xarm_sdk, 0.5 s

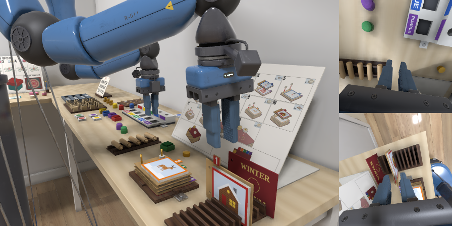R 647 -268 167, 8 7 -99, -83 -55 -10, 24. L 407 183 86, 0 -1 -100, 76 65 0, 18. Base. Camera 632 -674 317, -18 95 -26, 98 18 -2
right.set_servo_cartesian([647.3, -268.2, 167.4, -174.1, 0.6, -56.3])
right.set_gripper_position(214)
left.set_servo_cartesian([407.1, 182.8, 86.2, -179.9, 0.5, 130.6])
left.set_gripper_position(164)
base.move(0.0, 0.0, 0.0)

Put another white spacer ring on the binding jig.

right.set_servo_cartesian([647.5, -268.6, 167.1, -174.1, 0.5, -56.3])
left.set_servo_cartesian([358.8, 317.4, 83.3, -180.1, 0.1, 130.6])
base.move(0.0, -0.1, 0.0)
